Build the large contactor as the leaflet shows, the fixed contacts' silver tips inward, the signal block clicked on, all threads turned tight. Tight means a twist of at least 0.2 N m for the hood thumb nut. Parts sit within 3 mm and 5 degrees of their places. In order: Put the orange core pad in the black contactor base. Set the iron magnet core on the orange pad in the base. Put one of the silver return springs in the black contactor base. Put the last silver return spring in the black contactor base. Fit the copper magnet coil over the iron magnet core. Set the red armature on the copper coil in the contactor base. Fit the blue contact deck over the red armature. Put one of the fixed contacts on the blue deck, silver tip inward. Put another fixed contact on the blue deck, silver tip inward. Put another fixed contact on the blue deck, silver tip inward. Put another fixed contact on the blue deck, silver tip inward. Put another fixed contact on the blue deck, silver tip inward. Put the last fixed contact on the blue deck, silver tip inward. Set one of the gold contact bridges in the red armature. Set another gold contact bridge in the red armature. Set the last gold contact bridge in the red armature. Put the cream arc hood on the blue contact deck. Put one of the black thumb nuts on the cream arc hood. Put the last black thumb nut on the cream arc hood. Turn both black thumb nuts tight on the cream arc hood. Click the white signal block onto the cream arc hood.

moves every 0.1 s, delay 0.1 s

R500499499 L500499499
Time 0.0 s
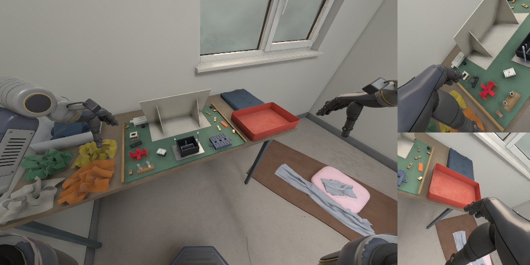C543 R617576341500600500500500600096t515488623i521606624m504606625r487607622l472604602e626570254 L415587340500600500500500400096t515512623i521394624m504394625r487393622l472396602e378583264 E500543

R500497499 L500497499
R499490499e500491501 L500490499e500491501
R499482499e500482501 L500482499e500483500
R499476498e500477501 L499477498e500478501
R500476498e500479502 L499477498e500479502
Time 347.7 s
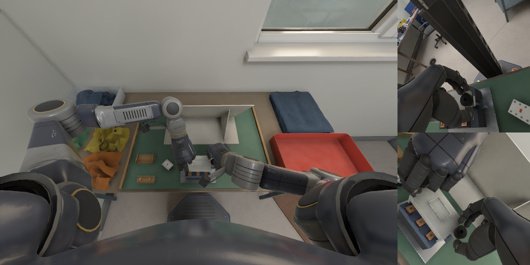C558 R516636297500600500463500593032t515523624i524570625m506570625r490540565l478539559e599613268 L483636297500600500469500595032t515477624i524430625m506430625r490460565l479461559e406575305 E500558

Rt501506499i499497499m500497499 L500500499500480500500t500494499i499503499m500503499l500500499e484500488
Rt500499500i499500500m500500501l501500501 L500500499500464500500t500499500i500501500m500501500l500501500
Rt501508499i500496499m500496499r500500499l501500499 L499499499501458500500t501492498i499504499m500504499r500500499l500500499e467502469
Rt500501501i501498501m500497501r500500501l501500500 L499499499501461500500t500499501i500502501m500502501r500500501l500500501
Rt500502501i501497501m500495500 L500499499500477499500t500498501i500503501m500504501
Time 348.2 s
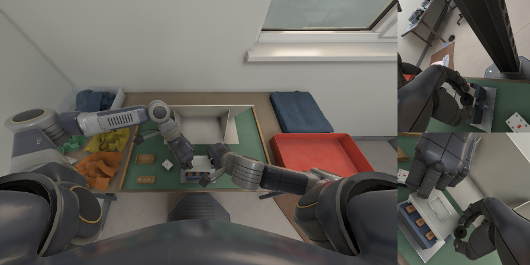C558 R516636297500600500463500593026t515527623i523568625m506568625r490540565l479539559e599613268 L483636297499600501425499566025t515472623i523432625m506432624r490460565l479461559e392576293 E500558

Rt500496501i500497501m500496501r500500501l500500501 Lt500505501i500503501m500503501r500500501
Ri500495500m500495500 Li500506500m500505500
Ri500494500m500495500 Li500507500m500506500
Ri500494500m500497500 Li500504500m500501500
Rt501508499i499497499m500497499r500500499 Lt501488498i499505498m500504498r500500499l501500499
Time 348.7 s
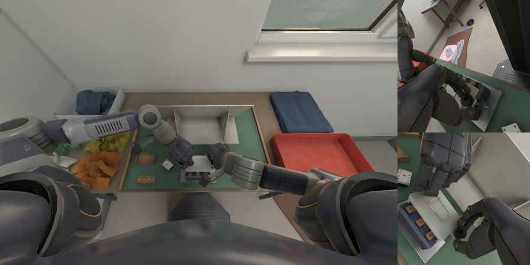C558 R516636297500600500463500593024t515524625i524563626m506562626r490540566l479539560e599613268 L483636297500600500417500556024t515476624i524437626m506437626r490460566l478461560e391576291 E500558

Rt501518496i498492497m500492496r500500497l500500498 Lt502478494i498509496m500508495r500500497l501500497
Rt502527492i498488495m499488494 Lt502472491i498513495m499512494
Rt502521493i498489496m499489495r500500497l501500497 Lt502476492i498513495r500500497l501500497
Rt503522493i498487496m499487495r500500497l501501497 L500499500500503500500i498514495m499513495r500500497l501500497
Rt503522493r500500497 L500499500500513500500t501477492r500500497e510495513
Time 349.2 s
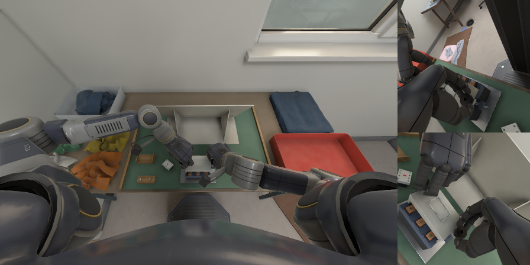C558 R516636297500600500463500593017t515529624i524561625m506561625r490540563l479539557e599613268 L483636297500600500418500557017t516470624i524438625m505437625r490460563l479461557e391576291 E500558

Rt503524492i498486495m500486494r500500497l500500498 L500500499500524500500r500500497l500500498
Rt503525491i497486495r500500497l500500498 L500500499500528501500m500513494r500500497l500500498
Rl500500498 L500500499500529501500
Rt503526491r500501497l500501498 L499500499500529500500t498477492m500511495r500499497l500499498e523496521
L499499499500526500500
